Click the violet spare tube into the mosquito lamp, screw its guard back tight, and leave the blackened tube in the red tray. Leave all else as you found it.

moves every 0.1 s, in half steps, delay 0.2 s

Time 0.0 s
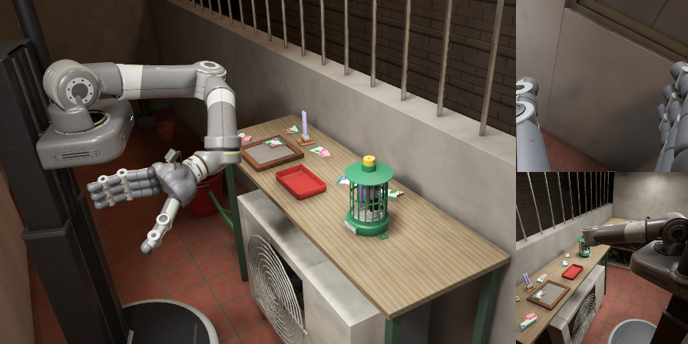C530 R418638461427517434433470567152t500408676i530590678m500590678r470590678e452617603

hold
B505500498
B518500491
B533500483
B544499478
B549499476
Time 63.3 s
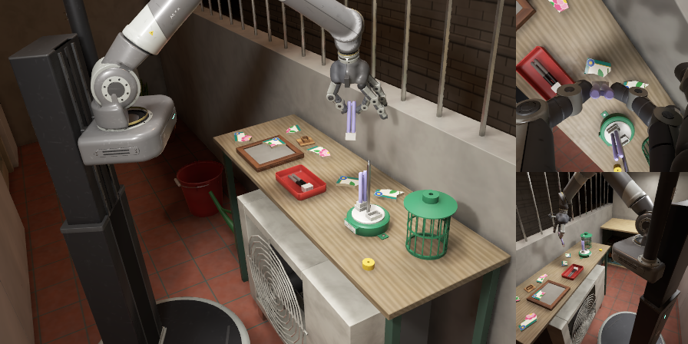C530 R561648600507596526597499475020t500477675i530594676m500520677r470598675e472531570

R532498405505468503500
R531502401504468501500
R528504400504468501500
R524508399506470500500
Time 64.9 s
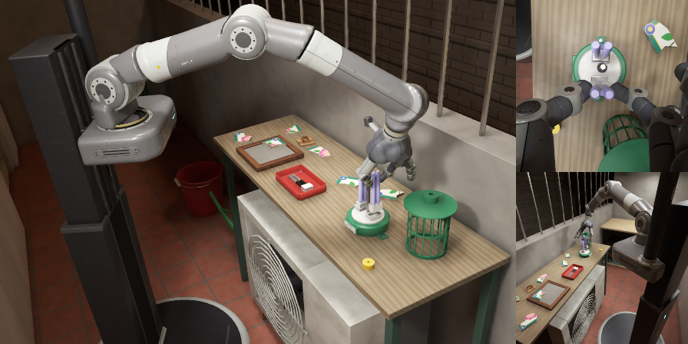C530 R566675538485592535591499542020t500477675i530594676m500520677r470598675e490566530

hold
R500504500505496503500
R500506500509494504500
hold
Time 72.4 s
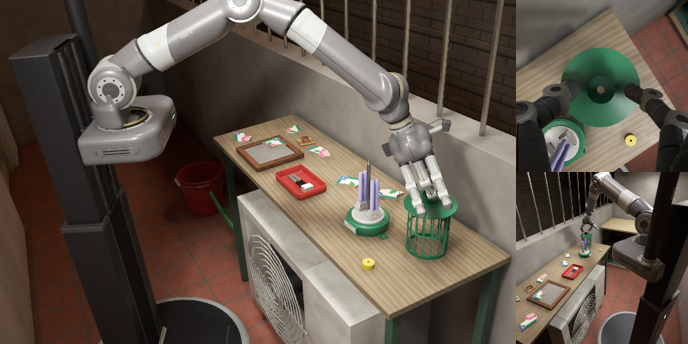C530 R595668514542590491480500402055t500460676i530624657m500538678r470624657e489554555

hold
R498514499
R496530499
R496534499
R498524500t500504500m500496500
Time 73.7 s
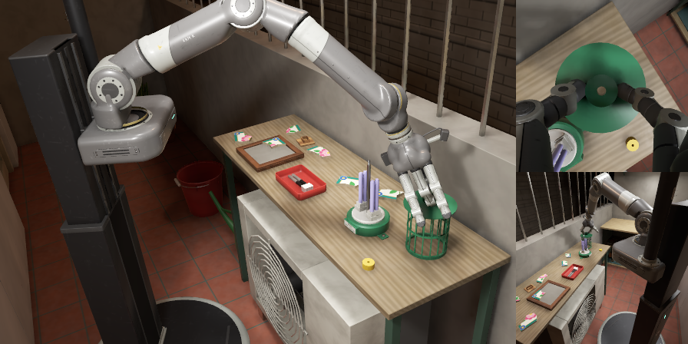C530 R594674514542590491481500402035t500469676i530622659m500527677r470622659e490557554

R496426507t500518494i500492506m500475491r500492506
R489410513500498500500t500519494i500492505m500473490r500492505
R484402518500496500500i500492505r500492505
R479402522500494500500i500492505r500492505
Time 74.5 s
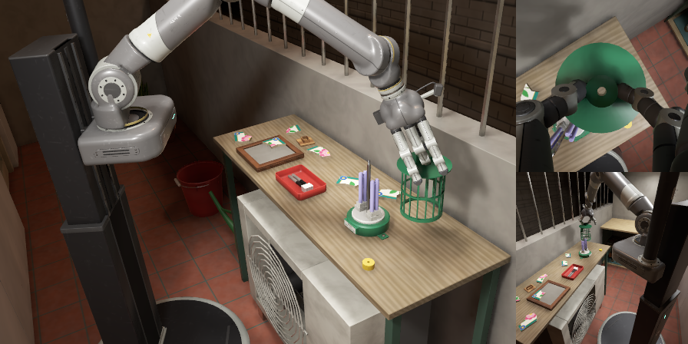C530 R589644519543590493484500401033t500470675i530603673m500527677r470602673e479537559

R457416542500494502500
R452424547500492502500
R443438553500492502500
R434456558500494502500
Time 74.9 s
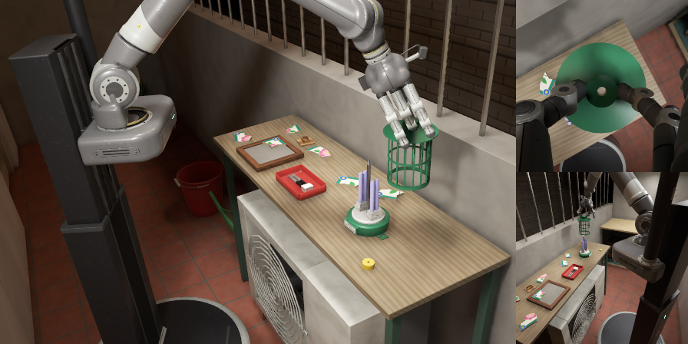C530 R581624528543590495489500401033t500470675i530599675m500527677r470596676e466524564

R430492559500496502500
R433528554500496502500
R455556536e484492517
R481568515
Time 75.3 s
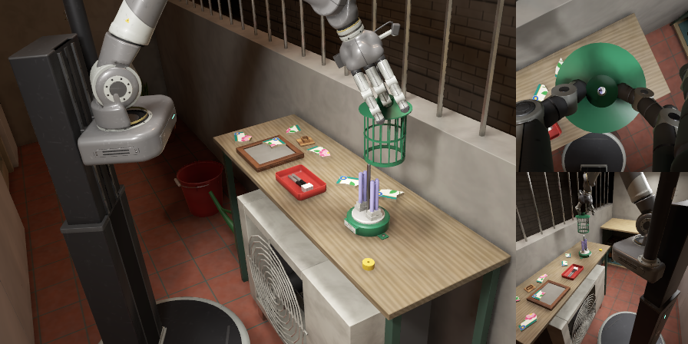C530 R567616540543590497493500400033t500470675i530599675m500527677r470595676e451513568

R495576503
R500576500
R498574499
R498572500
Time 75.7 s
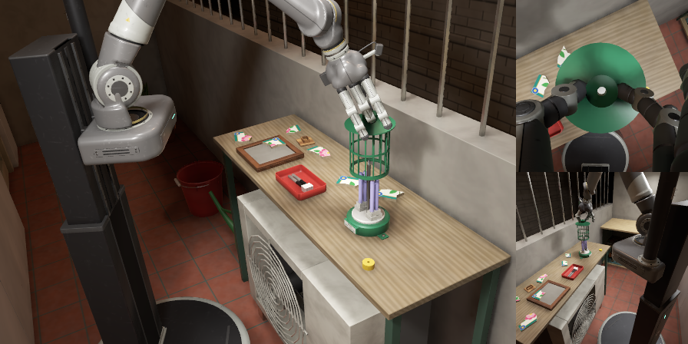C530 R562630545543590498494500400033t500470675i530599675m500527677r470595676e452514570

R498570500
R500566500
R500554498
R498538499
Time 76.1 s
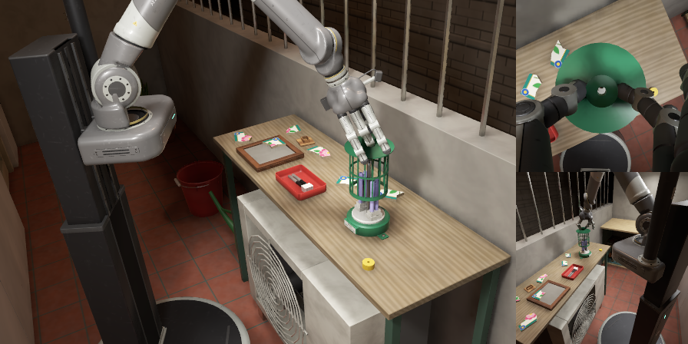C530 R561647545542591498494500400033t500470675i530599675m500527677r470595676e460519568

R498518500
hold
R500498500
hold
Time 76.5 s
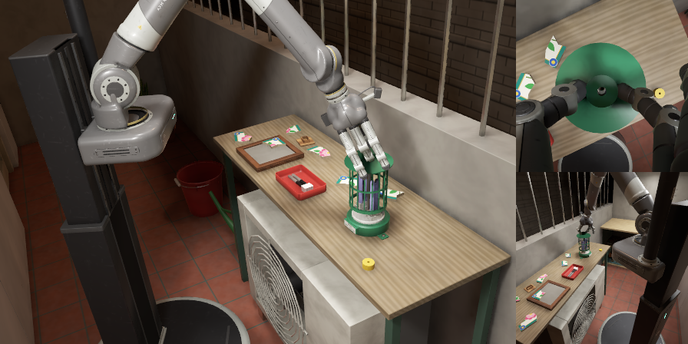C530 R561656545542591498494500400033t500470675i530599675m500527677r470595676e465523565

hold
R500502500
R502504500
R502508500
R500510500
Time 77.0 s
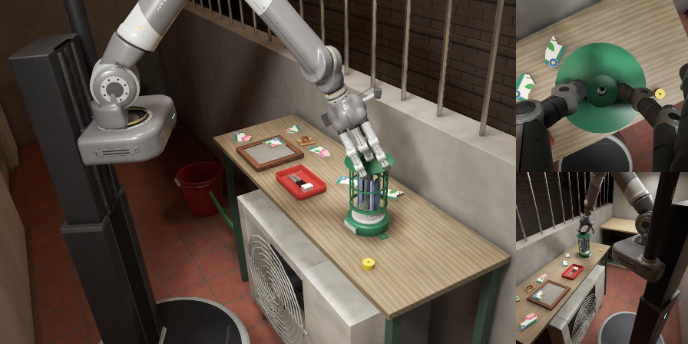C530 R561656545543590498494500400033t500470675i530599675m500527677r470595676e465523565

R498510500
R500508500
R500508498
R500510498
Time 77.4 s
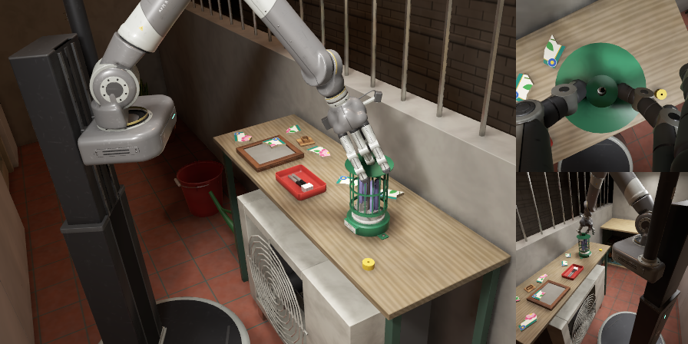C530 R562659545542591498494500400033t500470675i530599675m500527677r470595676e466524564

R498512500
R498510500
R500510500
R500510500
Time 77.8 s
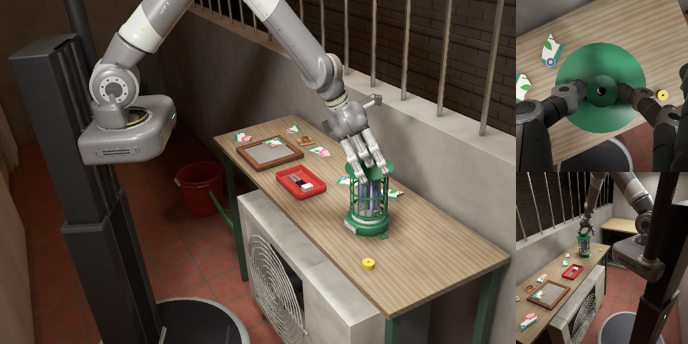C530 R562661545542590498494500400033t500470675i530599675m500527677r470595676e468525563

R500510500
R500510502
R500510502
R500510500
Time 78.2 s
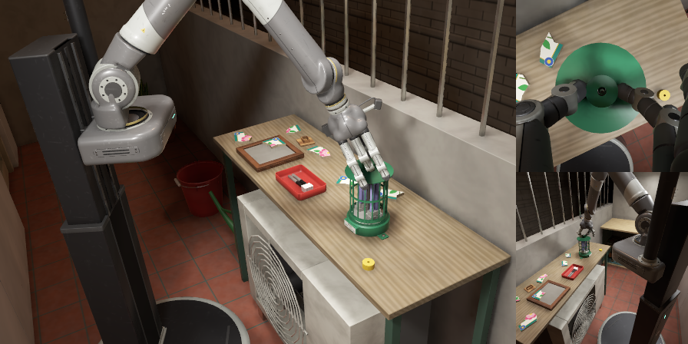C530 R562664545542591498494500400033t500470675i530599675m500527677r470595676e469526562

R500510500
R500500500
hold
hold
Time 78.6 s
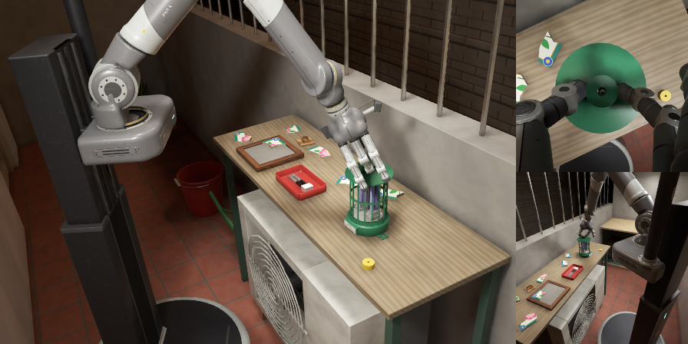C530 R561665545543590497494500400033t500470675i530599675m500527677r470595676e470527562

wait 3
Rt500518494m500475491
R500500502500498500500t500509498m500487497
Rt500499500m500500501
Rt500498500m500501500
Rt500497500m500502500
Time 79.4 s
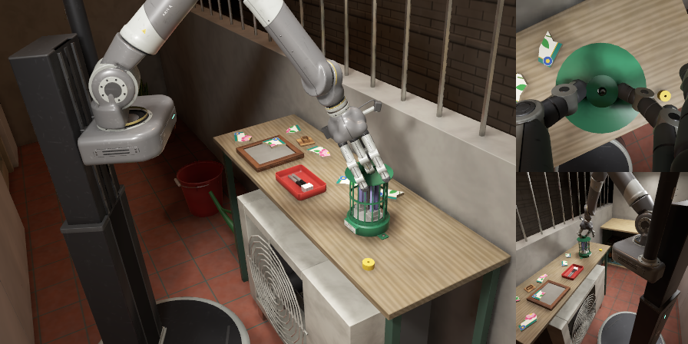C530 R561665545543590497495499400034t500470675i530599675m500527677r470595676e470527562

Rt500496500m500503500
R500496500t500499500i500502499m500501500r500502499
R500476498t500498500m500502500
R499454496t500498500i500504498r500505498
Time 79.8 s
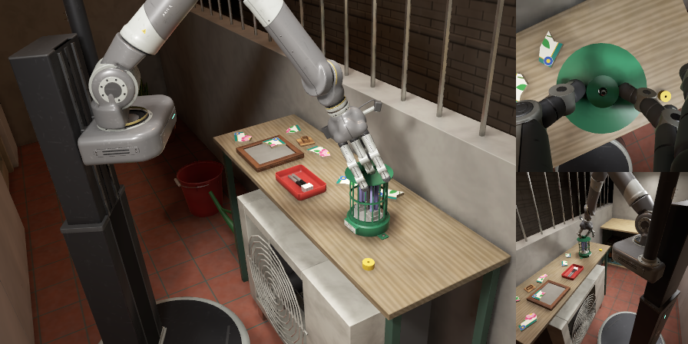C530 R562665545543590498495500400041t500466676i530599675m500531678r470595676e470527562

R495440481495490503500i500511493m500502500r500513493
R492440459489474507500t500498500i500513491m500502500r500519489
R490466428483456513500i500513491r500518488
R486502404477440516500i500514490r500514490
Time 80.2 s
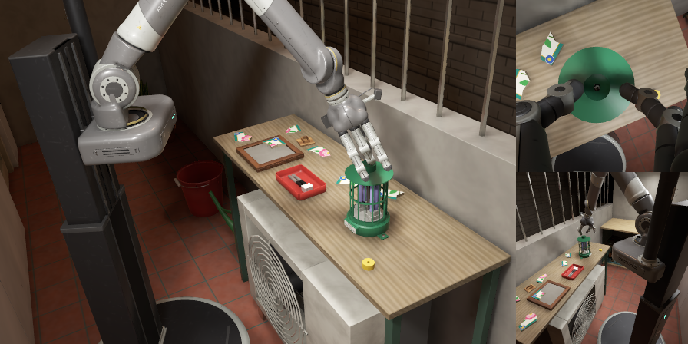C530 R561655542542591497501497400044t500465676i530607671m500533678r470604672e465523564

R487536406474428519500i500510492m500501500r500510492
R487558417474422521500i500507494
R489572433479420522500
R491576440481418521500r500502498
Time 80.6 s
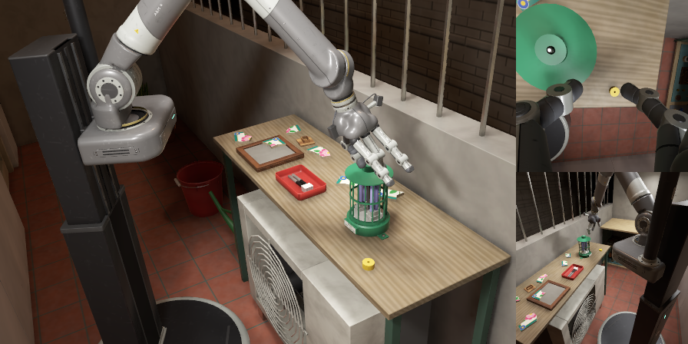C530 R558657523530595498549483415047t500464676i530622659m500534678r470622659e467524552

R492580444485416520500
R493582448486418520500
R494588450490420517500
R494592452494422516500
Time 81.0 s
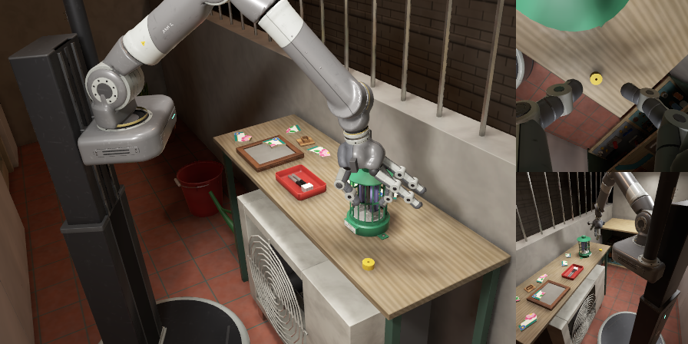C530 R555675510515599500592486464047t500464676i530624657m500534678r470624657e477537537

R496590460496436516500
R497582472499450511500
R499564486500468506500
R498542492499486502500
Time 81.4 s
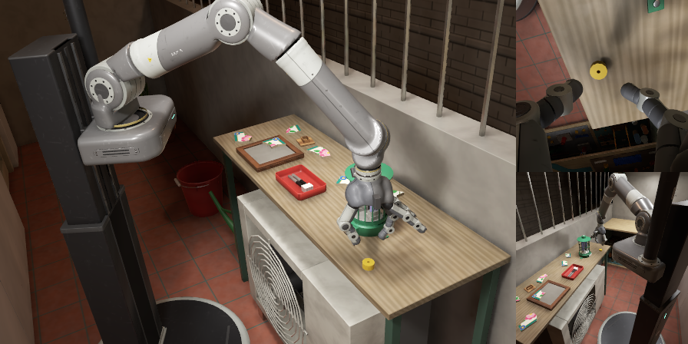C530 R554695500502600500598498518047t500464676i530624657m500534678r470625657e485555525

R500520498
R500506500500498498500
hold
hold
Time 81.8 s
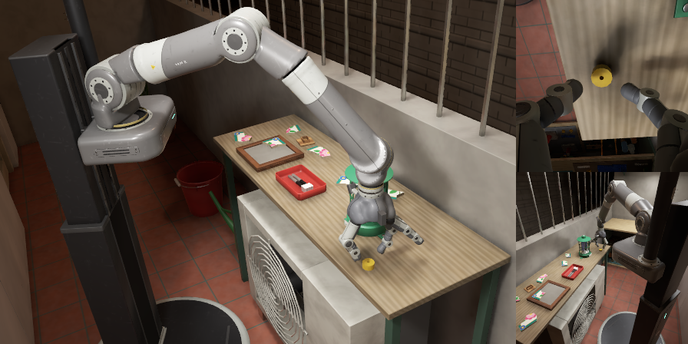C530 R554703498500600500596500529047t500464676i530624657m500534678r470625657e487565522

R498518500
R498536500
R500542500
R502534500t500504500m500496500
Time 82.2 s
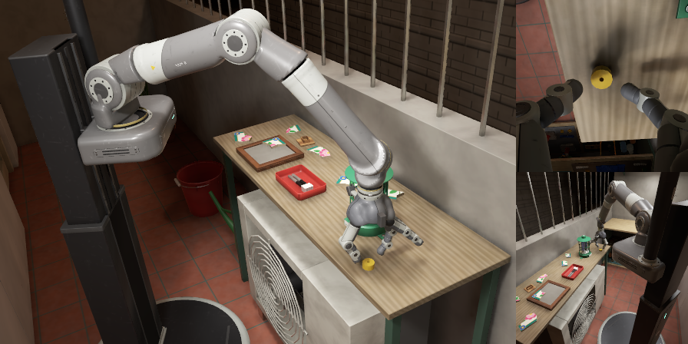C530 R553706498500600500596500530047t500464676i530624657m500534678r470625657e487566522

R500518500t500512500m500489500
Rm500489500
Rt500511500m500489500
Rt500504499i500499501m500493498r500498502
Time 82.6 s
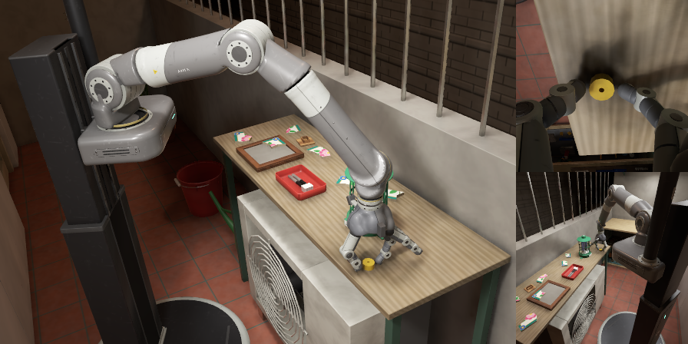C530 R554712498500600500596500530034t500470676i530624657m500528678r470625657e489571521

Rt500508497i500493506m500486495r500494505
R500496502t500512495m500480492r500493506
R500474500i500492506r500492506
R500448500t500513496i500492506m500480493r500492506
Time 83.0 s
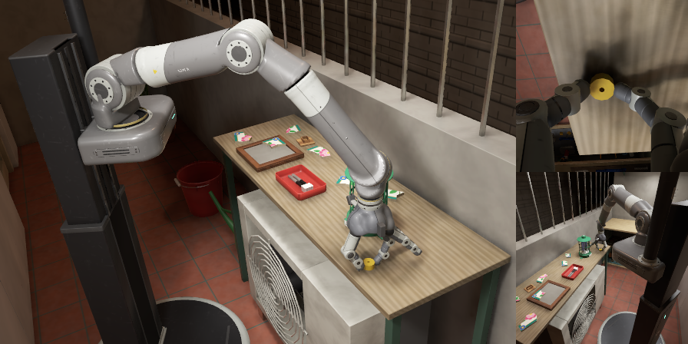C530 R554712498500600500596500530026t500474676i530621661m500524678r470621660e489571521

R500420498i500492506r500492506
R503402495500498502500i500492505r500492505
R506392490500480502500i500492505r500492505
R508392490500456502500i500492505r500492505
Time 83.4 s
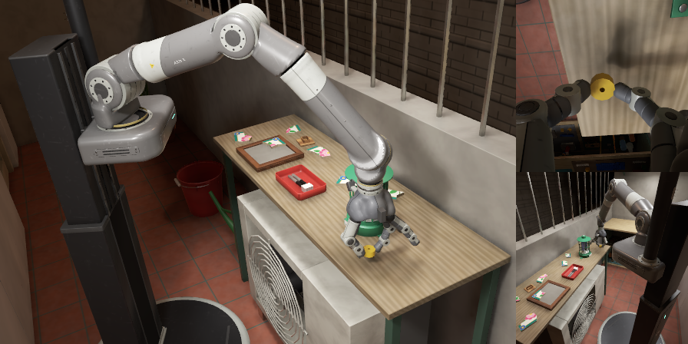C530 R554698498501600500595499530026t500474675i530611668m500524678r470612667e486563522

R512392491500434502500i500492505r500492505
R516394496500420502500i500494503r500492504
R518400514500410500500i500497501r500493503
R517408535500406500500i500498501r500495502
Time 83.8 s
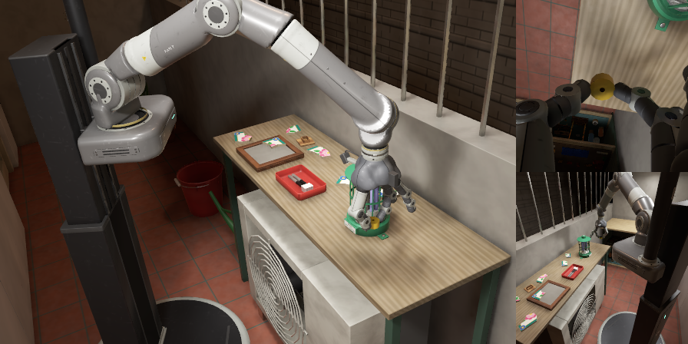C530 R556674496500600500577500564026t500475675i530601674m500524678r470602673e480549521

R514418554499404502500i500497501r500497502
R511430567499402502500
R509442576500402502500
R506450583500404502500i500498501r500499500
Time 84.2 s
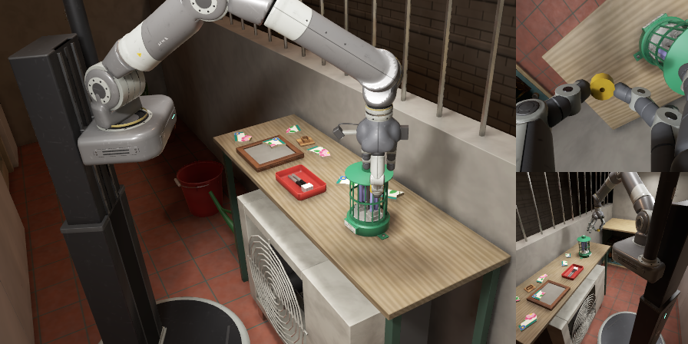C530 R559655505500600500515500599026t500475675i530597675m500524678r470596676e474540521

R507460593500406502500
R507474601500408500500
R507498601500416500500
R507520595500428502500
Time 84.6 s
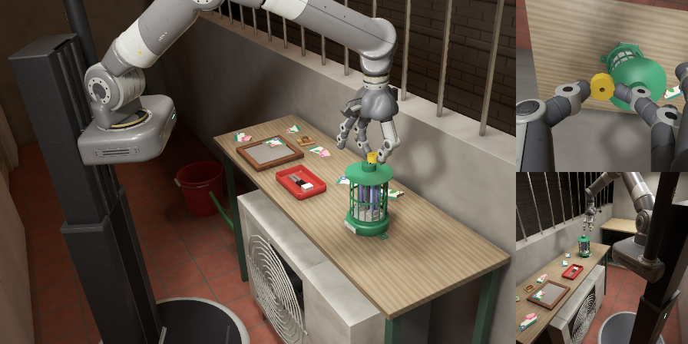C530 R561644525500600500443500582026t500475675i530595676m500524678r470594676e471535525

R506538573502450501500
R503546547502472500500
R501542520502488500500
R501532504t500511497m500483494
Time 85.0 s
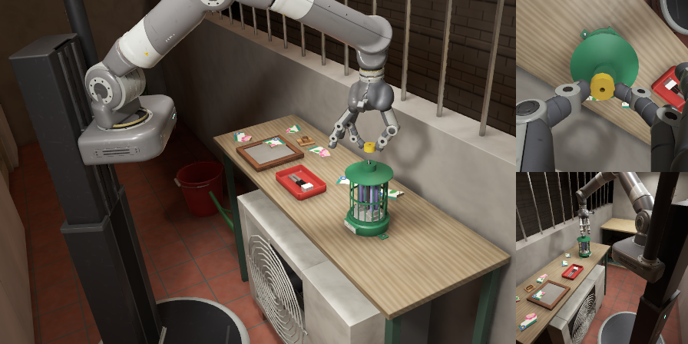C530 R562650543500600500412500547026t500475675i530594677m500524678r470595676e474536529

R500518500500500500500t500509497m500485495r500499500
Rt500507498m500488496
hold
Rr500501500
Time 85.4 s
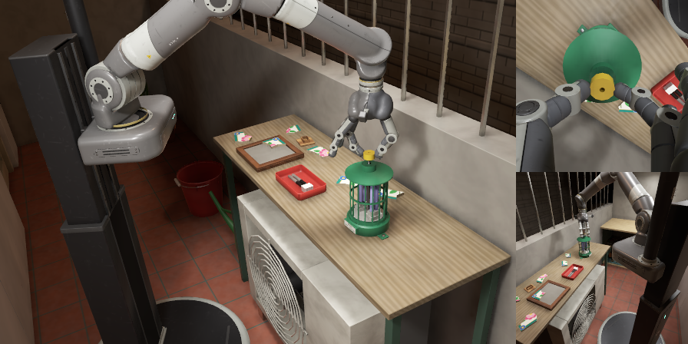C530 R562656545499600500410499544026t500474676i530594677m500524678r470594676e477540529

hold
R500502500
R500504500
R500508500
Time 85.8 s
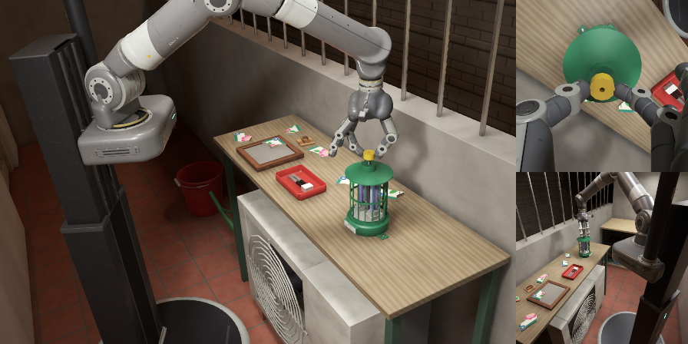C530 R562656545500600500410500544026t500474676i530594677m500524678r470595676e477540530

R500510500
R498512500
R498512500
R500510500
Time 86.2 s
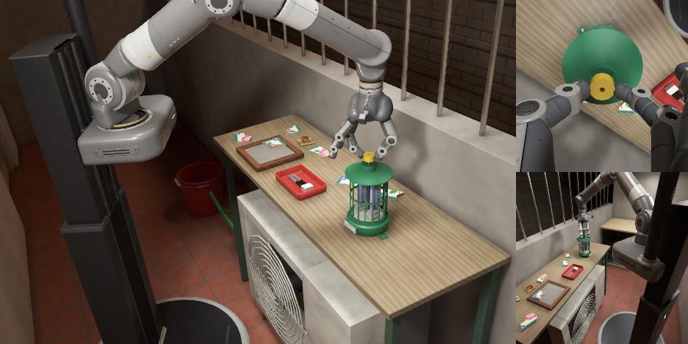C530 R562657545500600500410500544026t500474676i530594677m500524678r470595676e477540529

R500510500
R500512500
R500500500t500508497m500487496
Rt500510497m500485495
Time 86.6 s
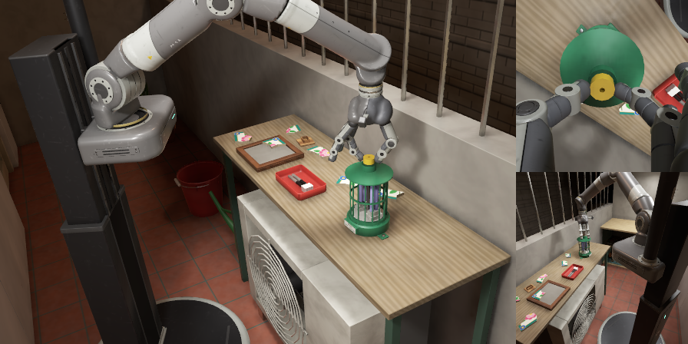C530 R562659545500600500410500544026t500474676i530594677m500524678r470595676e478541529

hold
hold
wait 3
R500500498500504500500
R500502498500516500500m500484495
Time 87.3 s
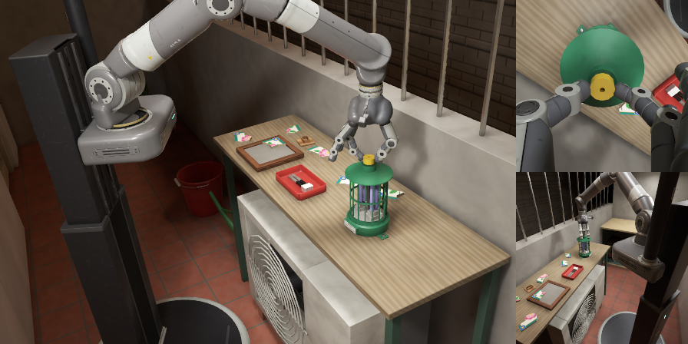C530 R562659545500600500410500544026t500474675i530594677m500524677r470595676e478542529

R500502500500552498500
R500502500500586498500t500512496m500480493
R498502499500600500500t500514495m500478492
R498502500500602500500
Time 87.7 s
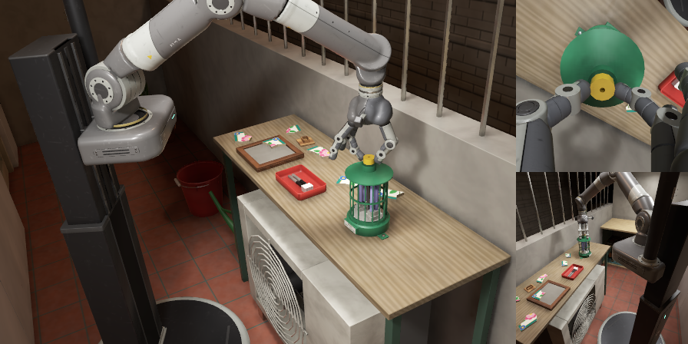C530 R562659545500600500420500560026t500474675i530594677m500524677r470595676e478541531

R498502500500604500500
R498502500500606500500
R498502500500608500500
R497502503500608500500
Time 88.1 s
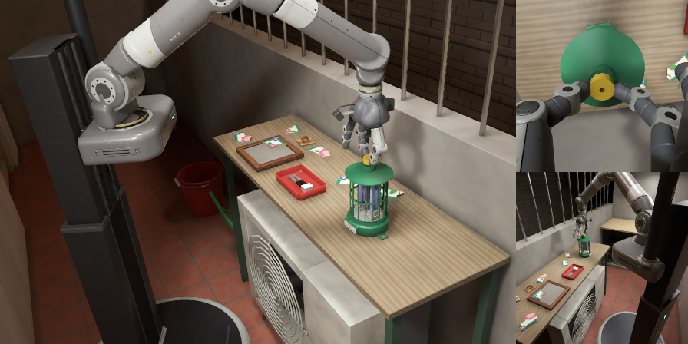C530 R562659545500600500486500599025t500474675i530594677m500523677r470595676e478539537

R497502503500608500500
R499502502502608500500
R499502502502608500500
R499502504500606500500
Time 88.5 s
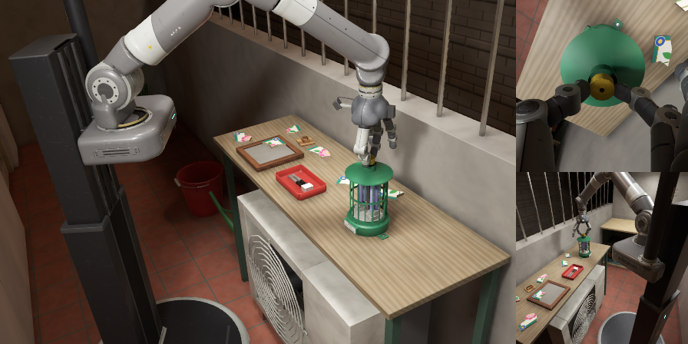C530 R562659544500600500564500576025t500474675i530594677m500523677r470595676e478538544

R499502504500606500500
R499502504500608500500
R499502504500608500500
R501502506500606500500
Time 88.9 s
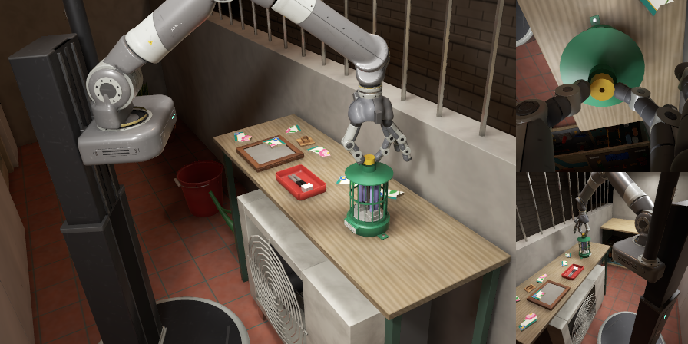C530 R562659544500600500600500504025t500474675i530594677m500523677r470595676e479537551

R501502504500608500500
R501502504500608500500
R503502503500606498500
R503502503500606498500
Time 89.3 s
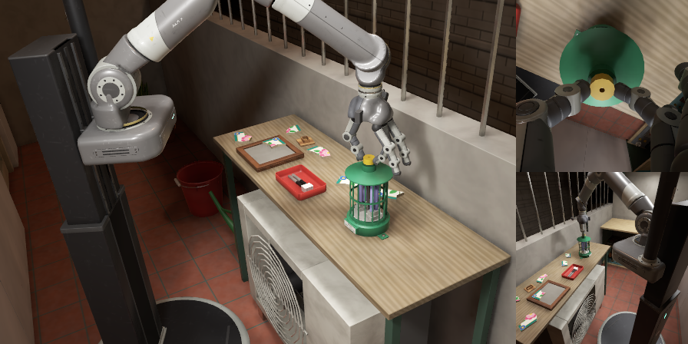C530 R562659544500600500570500429025t500474675i530594677m500523677r470595676e479538559

R503502503500608500500
R502502501500608500500
R502502501500608498500
R502502500500608498500
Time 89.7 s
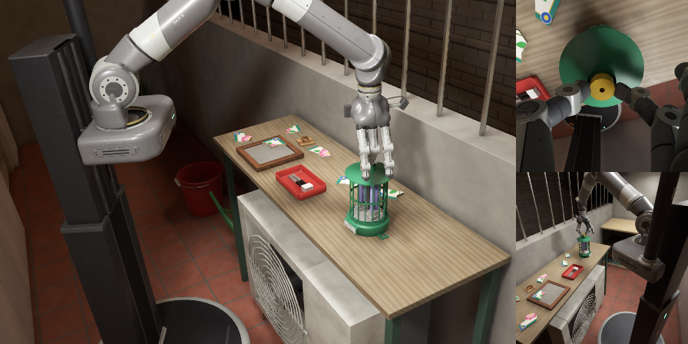C530 R562659545500600500494500400025t500475675i530594677m500523677r470595676e480541567

R502502500500606500500
R502502500500606500500
R501502498500608500500
R501502498500604500500
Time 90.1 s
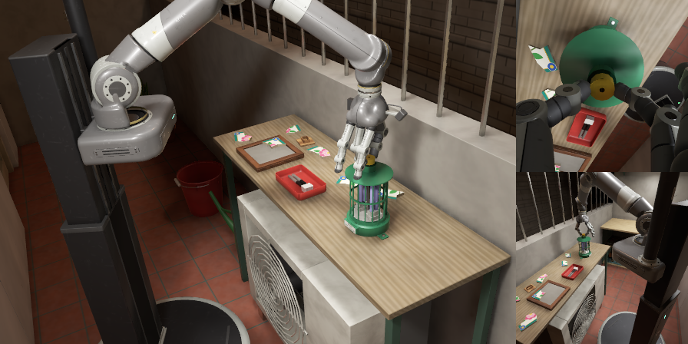C530 R562659545500600500422500437025t500474675i530594677m500523677r470595676e480544576

R500502498498570500500
R500502498498526500500
R500502498500504500500
hold
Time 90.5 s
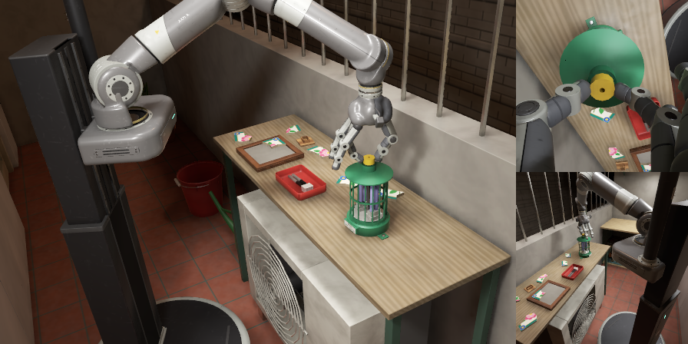C530 R562659545500600500400500503025t500474675i530594677m500523677r470595676e481549583

Rt500512496m500482494
R500500498500496500500t500505499m500492498
R499500496500492500500t500499500m500501500
R500500498500476500500t500498500m500502500
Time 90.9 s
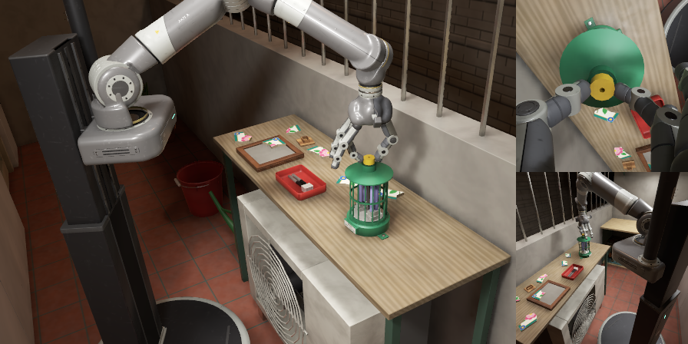C530 R562660545500600500400500505025t500474675i530594677m500523677r470595676e481549584

R500500498500458500500t500497500m500502500
R500500500500432500500t500496500m500503500
R500500500500406500500t500494500i500513493m500505500r500512494
R500498500500394500500i500517491m500505500r500517491
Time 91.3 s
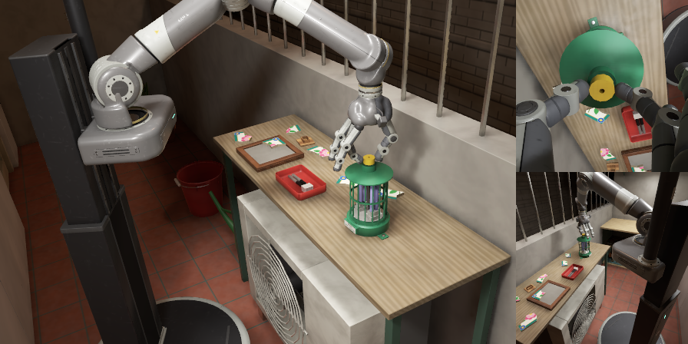C530 R562659545500600500401500487031t500472676i530594677m500526678r470595676e481548582

R500498500500392500500i500517490r500520488
R500500502500392502500i500516489m500502500r500516489
R500500502500394502500i500513490r500513490
R500498500502394500500i500510492
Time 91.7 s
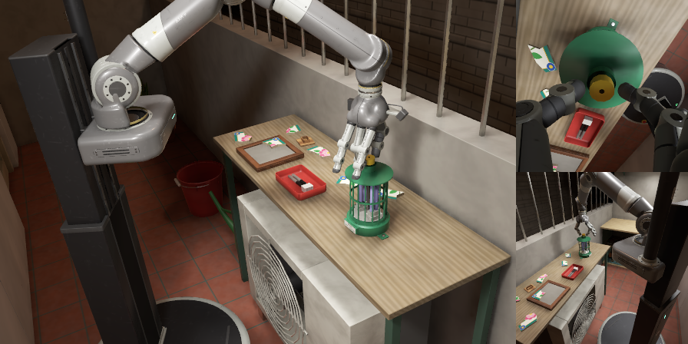C530 R562659545500600499439500421041t500467676i530610668m500531678r470611668e480543574

R498498500502394500500r500505496
R500500500500392500500
R500500500500392502500i500501499
R500500500500394502500
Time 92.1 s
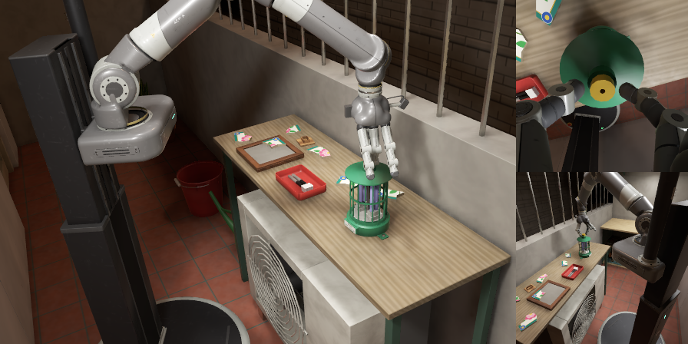C530 R562659545500600500517500401042t500466676i530624658m500532678r470624658e479539565

R500500500500394500500
R500498500500392500500
R500498500500394500500r500501499
R500500500500394502500
